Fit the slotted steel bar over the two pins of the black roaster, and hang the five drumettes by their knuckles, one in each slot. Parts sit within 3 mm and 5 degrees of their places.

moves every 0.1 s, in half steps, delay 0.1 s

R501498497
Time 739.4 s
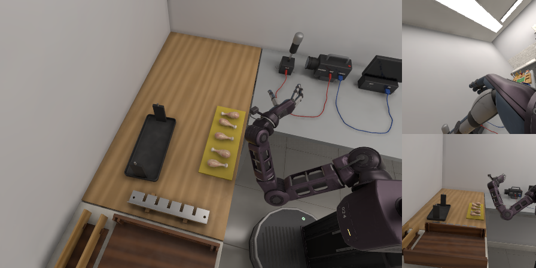C558 R581661396516502599590459487081t513490603i518589604m503590605r489590602l476588586e579724323

R501494497
R501482497e500484500
R503468497e502468499
R503454497e500456500
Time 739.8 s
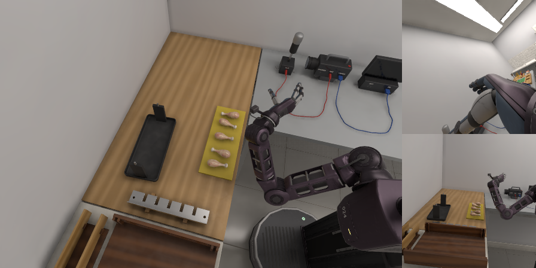C558 R581658396516502599590459487081t513490603i518589604m503590605r489590602l476588586e579722323

R503446497e494450502
R501448497e496454502
R501454497e498456501
R502458499e500460500
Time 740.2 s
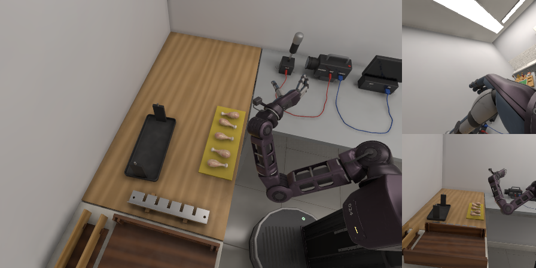C558 R581648396516502599590459487081t513490603i518589604m503590605r489590602l476588586e578712323

R502460499e500460500
R501460497e502460499
R503458497e502458499
R503458497e503458501
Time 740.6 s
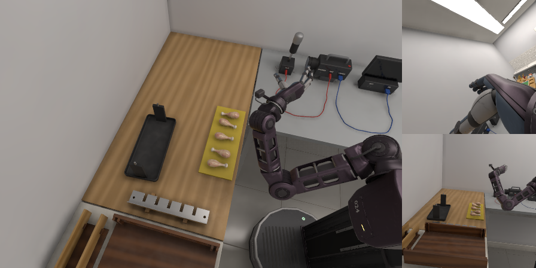C558 R581639396516502599590459487081t513490603i518589604m503590605r489590602l476588586e578704323

R503466497e506464499
R501482497e506480499
hold
hold
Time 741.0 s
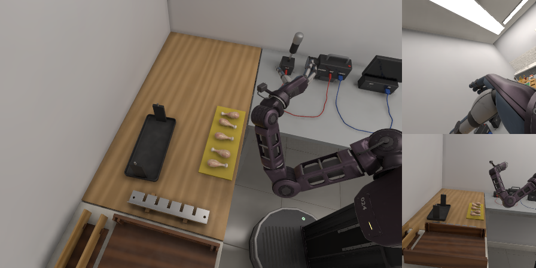C558 R581634396516502599590459487081t513490603i518589604m503590605r489590602l476588586e580697323

hold
hold
R503498497
B504497500
B514490500
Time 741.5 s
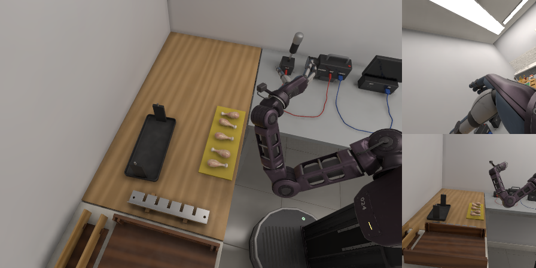C558 R581634396516502599590459487081t513490603i518589604m503590605r489590602l476588586e579697323

B528482500
B539475500
B547470499
B550467499
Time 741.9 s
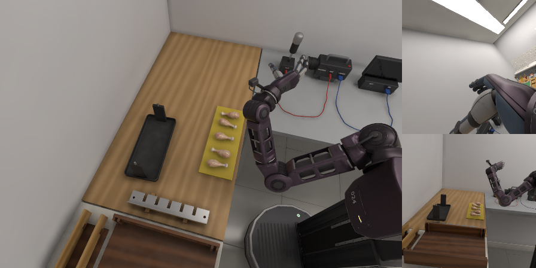C558 R573633402515502599590459487081t513490603i518589604m503590605r489590602l476588586e570697330

B549467500
B543471500
B535477500
B524485500
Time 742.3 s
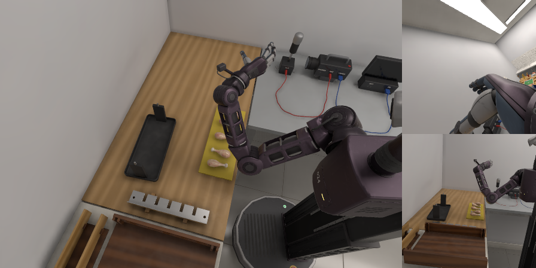C558 R551634418516502599590458487081t513490603i518589604m503590605r489590602l476588586e550697344

B511493500
hold
hold
hold
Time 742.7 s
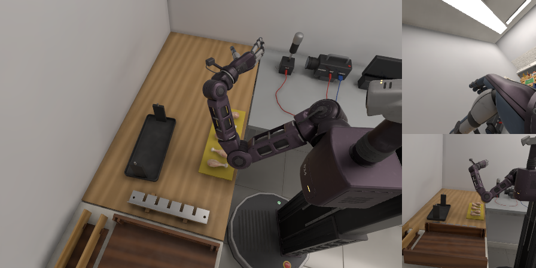C558 R545634422516502599590459486081t513490603i518589604m503590605r489590602l476588586e544697348

hold
hold
hold
hold
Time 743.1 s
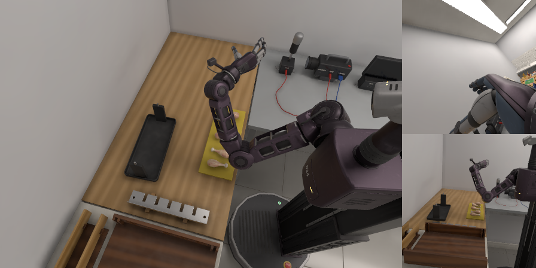C558 R546634422516502599590459487081t513490603i518589604m503590605r489590602l476588586e544697349

hold
hold
hold
R478506505503494497500e510516524
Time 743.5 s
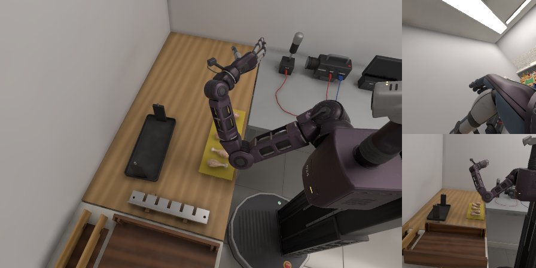C558 R546634422516502599590459486081t513490603i518589604m503590605r489590602l476588586e544697349

R454514514508486492500e522532551
R425526528516476487500e535544570
R402534536522466480500e538542564
R390538539526460474500e542538562
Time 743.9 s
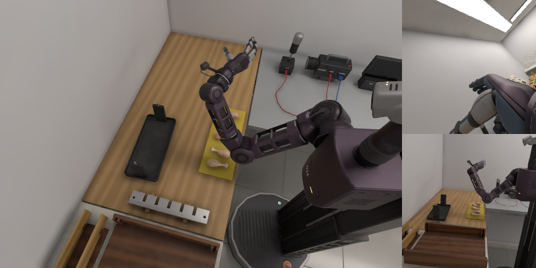C558 R536637425506495600589455492081t513490603i518589604m503590605r489590602l476588586e548702358

R386540538530456469500e545532570
R383540542535454465500e547524580
R384540544538452462500e543512579
R385544541540450457500
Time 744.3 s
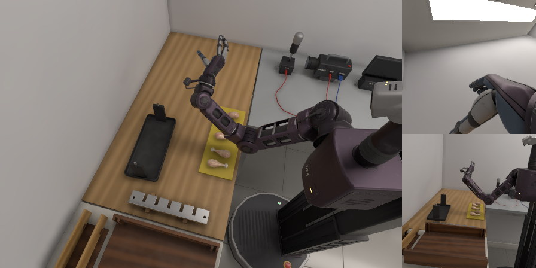C558 R511644434474476594577437505081t513490603i518589604m503590605r489590602l476588586e557709372

R386550534541452454500
R389564522542454451500
R401578508543454449500
R437592481542458447500
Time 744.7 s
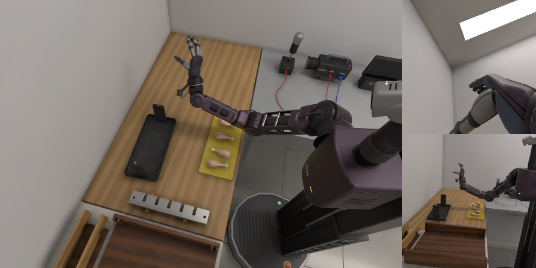C558 R486655441437466570551414504081t513490603i518589604m503590605r489590602l476588586e564706391

R474600455543460444500
R511594430543462442500
R532582417543462442500
R535570404542464441500
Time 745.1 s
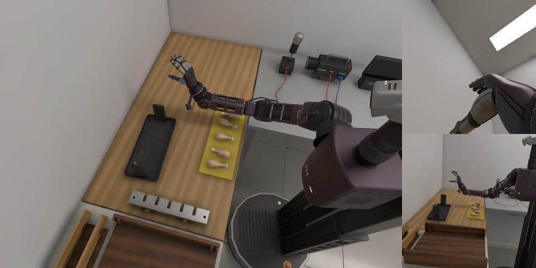C558 R478676432410480539515402485081t513490603i518589604m503590605r489590602l476588586e579704406

R525560396543466438500e579450566
R514550387540466437500
R507542379539466435500
R502536373537468434500
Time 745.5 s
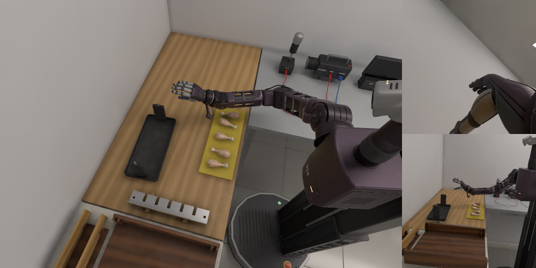C558 R483690411402515515480412456081t513490603i518589604m503590605r489590602l476588586e596696418

R498530370533470436500
R498522383529472442500
R497514401524476448500
R494512400519476448500e421452499
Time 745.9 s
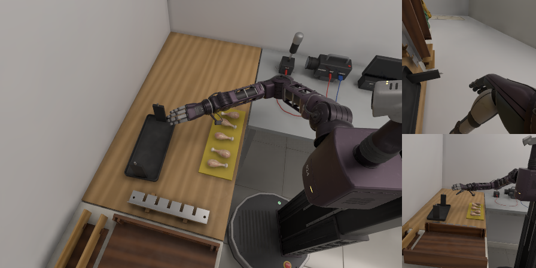C558 R483699386416555504458440431081t513490603i518589604m503590605r489590602l476588586e591686424

R490512387519474444500
R487512368520472439500
R484512363517472438500
R484514361511474441500
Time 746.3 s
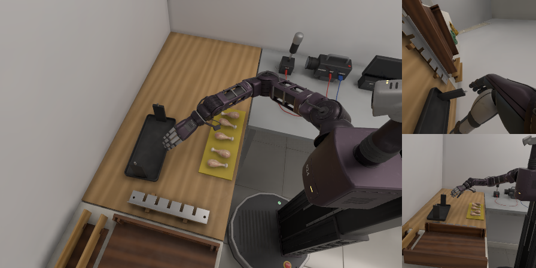C558 R482703363444583501453470417081t513490603i518589604m503590605r489590602l476588586e570680419

R484518361510474441500
R484522363507474447500
R485526365504476453500
R487534375500482461500
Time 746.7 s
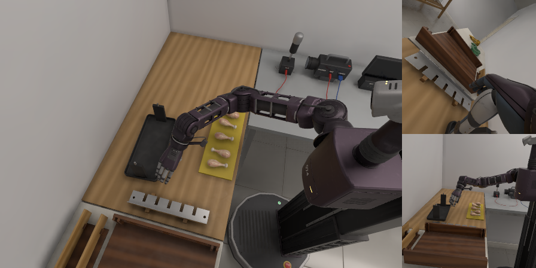C558 R479708335483599501463495407081t513490603i518589604m503590605r489590602l476588586e545678395

R491542393500486470500e450486380
R497538434500490480500e470486419
R499526477500496489500e489492464
hold
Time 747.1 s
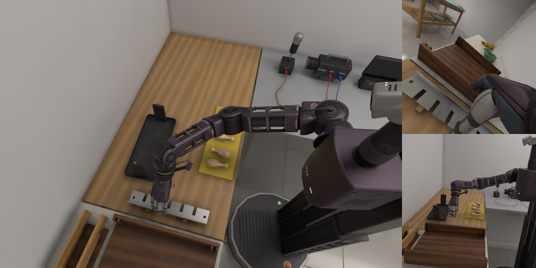C558 R477716313507600501474503404081t513490603i518589604m503590605r489590602l476588586e534675371

hold
R502500499
hold
hold
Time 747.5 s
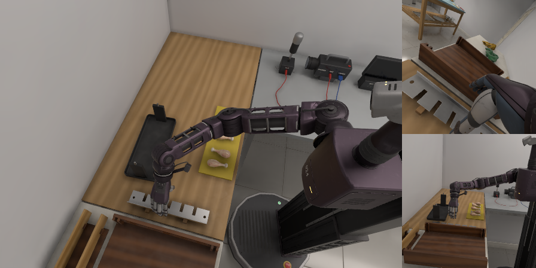C558 R477717313509600501474503403081t513490603i518589604m503590605r489590602l476588586e533675370

hold
R502498499
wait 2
R503518497t500505501i500495501m500495500r500495500l500497502
R502542495
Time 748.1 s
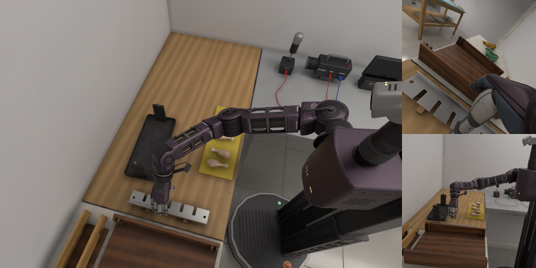C558 R477718313509600501474503403081t513490603i518589604m503590605r489590602l476588586e533675370

R500558496i500494501m500495500r500495500l500497502
R500562496t500502500i500499500m500499500r500496500l500497502
R502556495t500513502i500494501m500497500
R501548497501500502500t500502500i500499500
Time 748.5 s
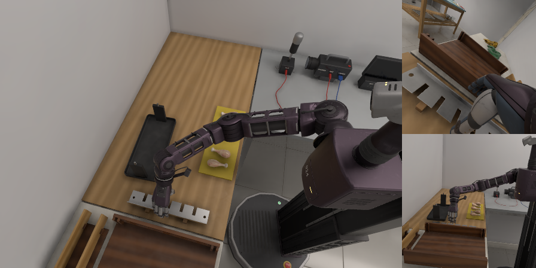C558 R477728312510600501474503403076t513495604i518583605m503584605r490584602l476584588e535679367

R502542499t500513501i500494501m500496500
R502538499t500496499i500502499m500499500
R502532499
R503526497i500503499
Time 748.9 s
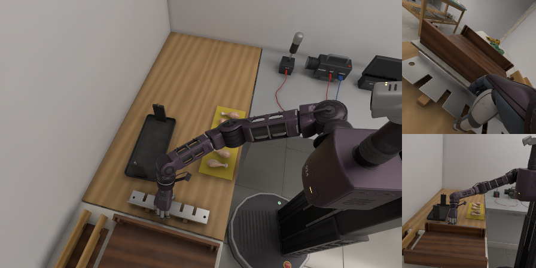C558 R477738312509600501474503403063t513504605i518579606m503581605r490582602l476583589e536683363

R503514497
hold
hold
R502500499t500506500i500493500m500494500r500494500l500497501
Rt500512500i500487500m500488500r500488500l501491503
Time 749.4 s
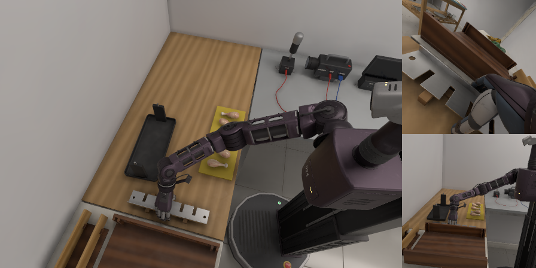C558 R477741312509600501474503403071t513498605i518582605m503582605r490582602l476583589e536684361

Rt500512500i500487500m500488500r500488500
Rt500511500i500488500m500488500r500488500l500490502
Rt500504500i500495500m500495500r500495500l500493501
Rt500498500i500501500m500495500r500495500l500499500
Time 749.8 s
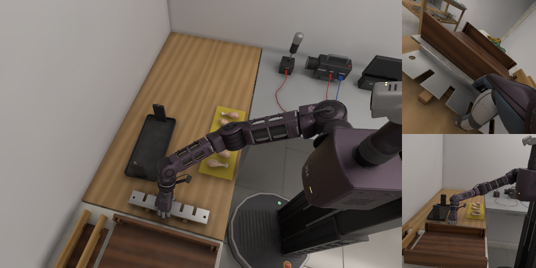C558 R477742312509600501474503403049t513508605i518569605m503570605r490571602l477575591e536684361

Rt500508500i500496500m500499500r500495500l500501500
Rt501526495i500487498m500495498l500499500
Rt503540488i499479495m500492497r500495499
Rt504542485i499477494m500491497r500493498l500497501
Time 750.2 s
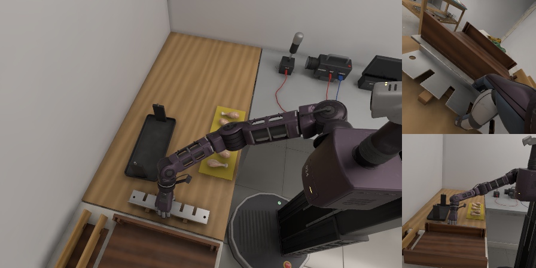C558 R477742312509600501474503403043t513510605i518567605m504564605r490565603l477572592e536684361

Rt504541484i500474493m500490498r500492498l500495501
Rt502532489i500477495
Rt499526492i500479496m500495500l501495501
Rt497521495i500483498m500497500r501495500
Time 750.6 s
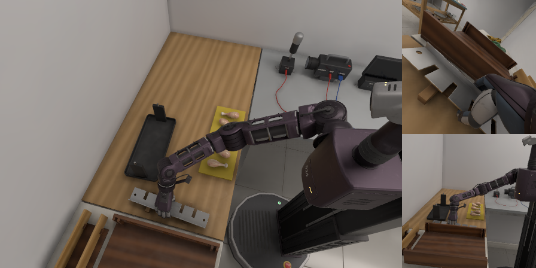C558 R477742312509600501474503403031t516518603i517565604m503559603r489562601l476571592e536684361

Rt496517496i501485498m500498500r501496500
Rt496514498i501488499m500499500r501497500l501499500
Rt496511498i500490499m500501500l501500500
R501494497t496510499i500491499l501498500
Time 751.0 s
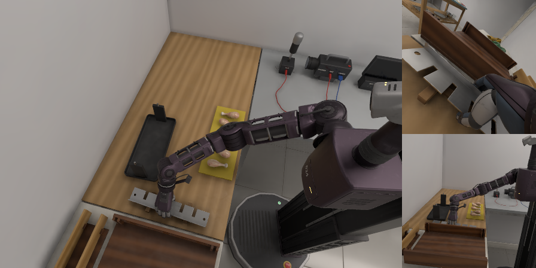C558 R477742312509600501474503403034t514515603i518565605m503559604r490561602l477571592e536684361

R501492497t497512499i500490499
Rt499518497i500487498m500499500
Rt500522496m500497499
Rt501523495i500487498
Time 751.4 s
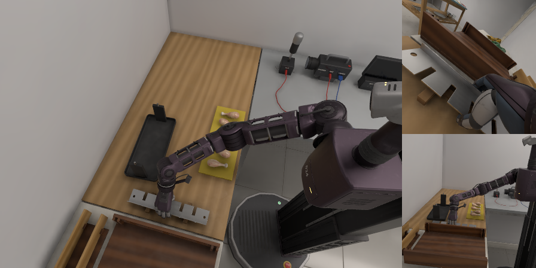C558 R477741312509600501474503403036t512513604i518564605m503560604r490561602l477571592e536684361

Rt501521496l500497500
R504484498t500520496m500499500r500496499
R504464498t500518497i499488498
R502446499l500497501
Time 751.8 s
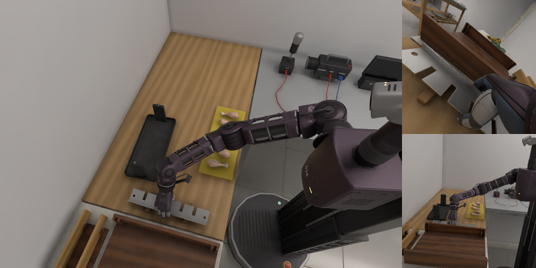C558 R477740312509600501474503403034t512514604i518564605m503559604r490561602l477570591e536684362

R503436497t500517497l500496501
R501432497500502500500l500497500
R498432501500506500500i500489498l501498500e491468524
R492422508500514500500r500497500
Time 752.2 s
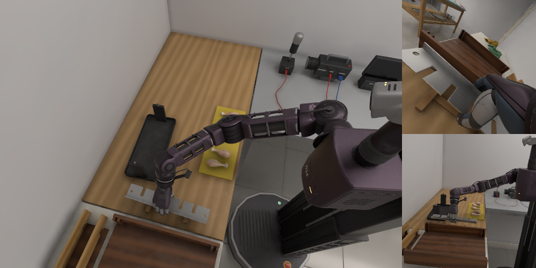C558 R477727312509600501473503404035t513514604i517564605m503559604r490561602l477569591e535680366

R485402515501522502500t499516498l501497500
R478394525501528502500
R475402533502534499500
R469422550502540499500t499518497r500496499l500497501
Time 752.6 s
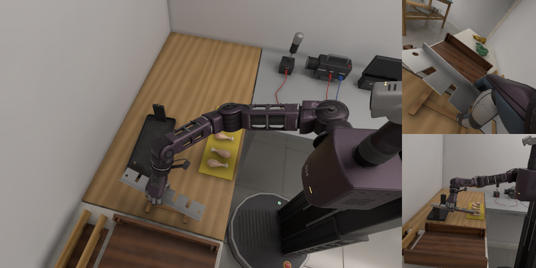C558 R473708316508600500457504410035t513513604i517564605m503559604r489561602l477568591e533672373

R461438576503546501500
R459456596501554502500
R457472608501560502500t499519497i500489499l500499500e513478551
R458486610503566501500e515482546
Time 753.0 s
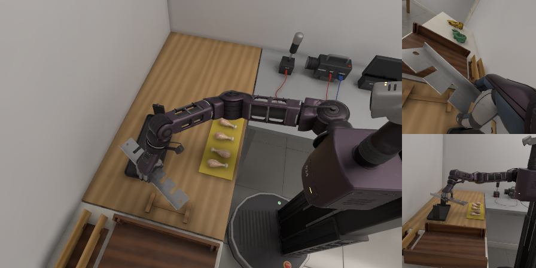C558 R465697333508600498428505431035t513514604i517564605m503559604r489561602l477568592e534665381

R459494607503568501500e513486536
R462500608503568503500e511490530
R463502612503568503500e510490524
R469508609503562501500t499517497l501497500
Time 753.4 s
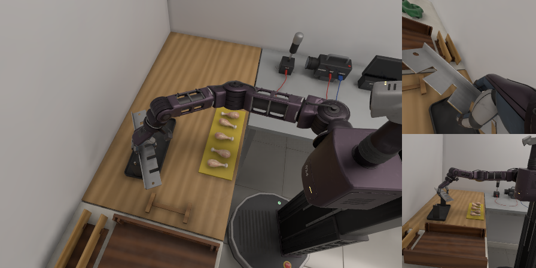C558 R456697357506600496404505473035t513514604i517564605m503559604r489561602l477569591e537662389

R479520607503558501500
R488530588503546501500t499516498
R495536565503532501500
R500528535503520501500
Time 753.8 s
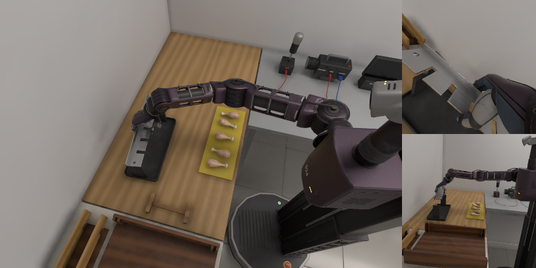C558 R451702378504600494401505511035t513514604i517564605m503559604r489561602l477568591e538662392

R503518512r501497499
R504506498501504502500t499518497l500497500
hold
hold
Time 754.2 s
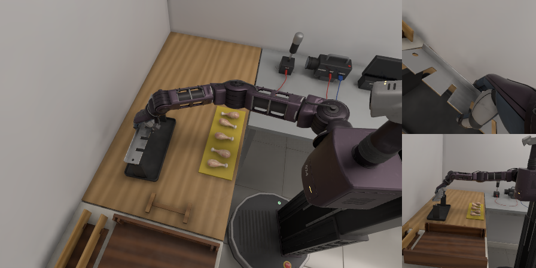C558 R451706381504600495402504518036t513513604i517564605m503559604r490561602l477568591e539664393

hold
hold
hold
R503496497
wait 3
R503500497500500504500
R503506497500498511500
R502510499501498513500
